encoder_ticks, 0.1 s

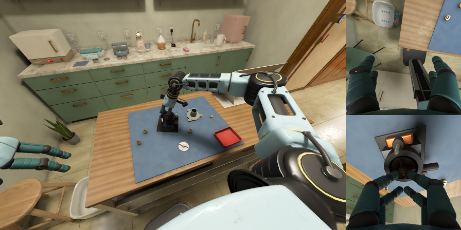R joints 93 53 -102 92 -86 62 79, 559 -223 111, 21 22 -95, -75 66 -1, 14, tips 19 -15 131, 19 15 130, -19 8 129, -19 -8 129. L joints 130 63 -104 126 -63 98 -27, 352 213 296, 0 0 -100, 0 -100 0, 112, tips 19 66 131, 19 -66 131, -19 -66 131, -19 66 131. Torso joints 744. Base. Head -28 47. Camera 124 -38 585, 60 -33 -73, -47 -88 0
3104,2647,883,3090,1073,2754,2950,14,19,-15,131,19,15,130,-19,8,129,-19,-8,129,3527,2763,869,3479,1336,3159,1736,112,19,66,131,19,-66,131,-19,-66,131,-19,66,131,744,0,0,2048,1726,2577

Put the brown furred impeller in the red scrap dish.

3125,2652,895,3096,1084,2781,2952,0,19,-12,130,19,10,128,-19,9,129,-19,-9,129,3527,2763,869,3479,1336,3159,1736,112,19,66,131,19,-66,131,-19,-66,131,-19,66,131,744,0,0,2048,1728,2578
